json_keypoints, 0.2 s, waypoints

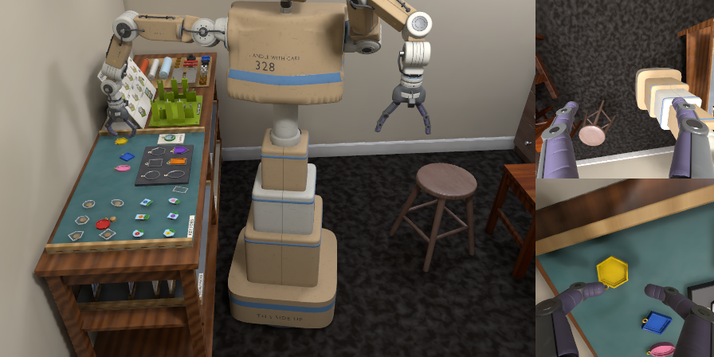R -5 -693 42, 1 1 -100, 14 99 1, 49, tips 0 -33 131, 0 33 132. L 358 387 345, 0 0 -100, 0 -100 0, 126, tips 0 75 146, 0 -74 147. Base. Camera 1671 144 1070, -81 -11 -58, -12 99 -1
{"right": {"points": [-5.6, -693.7, 162.2, -9.9, -726.8, 41.9, -0.1, -658.4, 42.5], "thumb": [0.0, -33.1, 130.8], "index": [0.0, 32.6, 131.6]}, "left": {"points": [358.6, 386.4, 464.8, 358.3, 313.5, 344.7, 358.4, 459.6, 344.9], "thumb": [0.0, 74.5, 146.0], "index": [0.0, -74.1, 146.5]}, "base": [0.0, 0.0, 0.000]}

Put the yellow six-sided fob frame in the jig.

{"right": {"points": [-14.1, -708.5, 150.4, -15.3, -743.2, 30.4, -10.8, -673.9, 30.4], "thumb": [0.0, -33.8, 130.9], "index": [0.0, 33.0, 131.7]}, "left": {"points": [358.6, 386.6, 464.7, 358.4, 313.7, 344.6, 358.5, 459.8, 344.7]}, "base": [-0.1, -0.2, 0.000]}
